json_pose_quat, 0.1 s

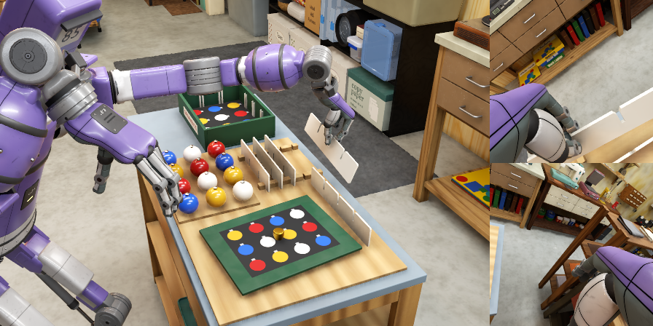R 490 -272 407, 0 0 -100, 100 0 0, 96, tips 15 -12 123, 21 106 124, 4 106 125, -13 107 122. L 677 405 144, -23 -16 -96, -77 -58 28, 0, tips 15 -39 124, 24 -53 126, 6 -54 125, -10 -42 56. Base. Camera 815 -796 825, -25 81 -53, 96 29 -2
{"right": {"position": [0.490, -0.272, 0.407], "rotation": [0.001, -0.707, -0.707, -0.001], "gripper": 0.096, "thumb": [0.015, -0.012, 0.123], "index": [0.021, 0.106, 0.124], "middle": [0.004, 0.106, 0.125], "ring": [-0.013, 0.107, 0.122]}, "left": {"position": [0.677, 0.405, 0.144], "rotation": [0.124, 0.886, -0.442, -0.066], "gripper": 0.000, "thumb": [0.015, -0.039, 0.124], "index": [0.024, -0.053, 0.126], "middle": [0.006, -0.054, 0.125], "ring": [-0.010, -0.042, 0.056]}, "base": [0.000, 0.000, 0.000]}

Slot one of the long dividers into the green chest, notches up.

{"right": {"position": [0.489, -0.271, 0.408], "rotation": [0.000, -0.707, -0.707, -0.001]}, "left": {"position": [0.642, 0.433, 0.144], "rotation": [0.117, 0.887, -0.443, -0.060], "thumb": [0.016, -0.050, 0.120], "index": [0.022, -0.046, 0.123], "middle": [0.006, -0.050, 0.122]}}
